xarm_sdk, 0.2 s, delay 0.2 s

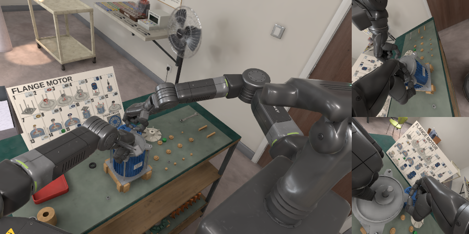R 534 -53 1043, -1 0 -100, 92 38 -1, 0, tips 18 35 106, 19 57 109, 7 43 70, -10 41 61, -22 40 56. L 436 50 1043, 1 -1 -100, -46 89 -1, 0, tips 18 -35 106, 18 -56 108, 7 -44 64, -9 -41 57, -21 -40 52. Base. Camera -4 337 1664, 52 -59 -62, -64 -75 17
right.set_servo_cartesian([533.7, -52.9, 1043.0, -179.3, 0.0, 112.4])
right.set_gripper_position(0)
right.move_thumb(17.6, 35.4, 105.6)
right.move_index(19.1, 56.9, 109.3)
right.move_middle(6.5, 43.3, 69.8)
right.move_ring(-10.4, 41.1, 61.4)
right.move_little(-21.5, 39.5, 56.1)
left.set_servo_cartesian([435.8, 50.0, 1042.9, -179.3, 0.3, -152.6])
left.set_gripper_position(0)
left.move_thumb(17.6, -35.1, 105.6)
left.move_index(18.4, -56.3, 108.3)
left.move_middle(6.8, -43.6, 64.4)
left.move_ring(-9.4, -41.1, 56.9)
left.move_little(-21.2, -40.4, 52.2)
base.move(0.0, 0.0, 0.0)

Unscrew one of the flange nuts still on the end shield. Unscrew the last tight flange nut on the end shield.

right.set_servo_cartesian([534.2, -51.1, 1043.8, -179.9, -0.4, 144.3])
right.move_thumb(18.5, 38.9, 104.9)
right.move_index(20.0, 51.6, 105.5)
right.move_middle(6.5, 43.2, 70.4)
right.move_ring(-10.5, 41.3, 61.1)
right.move_little(-21.1, 39.5, 56.1)
left.set_servo_cartesian([435.1, 52.1, 1042.9, -179.7, 0.2, -121.0])
left.move_thumb(18.7, -45.2, 100.6)
left.move_index(20.6, -46.3, 102.0)
left.move_middle(6.8, -44.6, 62.4)
left.move_ring(-10.4, -42.1, 56.0)
left.move_little(-21.2, -41.3, 51.3)
base.move(0.0, -0.1, 0.0)
